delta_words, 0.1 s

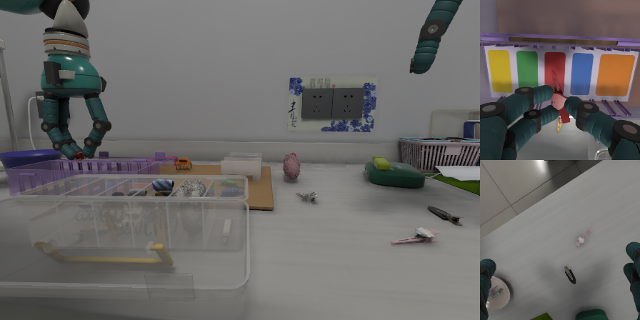R 226 -58 179, 0 100 0, -82 0 57, 126, tips 0 -75 146, 12 74 147, -12 74 147. L -273 49 393, 0 100 0, 100 0 -8, 8, tips 0 13 146, 12 -15 147, -12 -8 147. Base. Head 34 10. Camera 884, 0 17 98, 100 0 0

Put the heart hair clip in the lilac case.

L left 1 cw 3 close 8t500495498i500505498m500502500
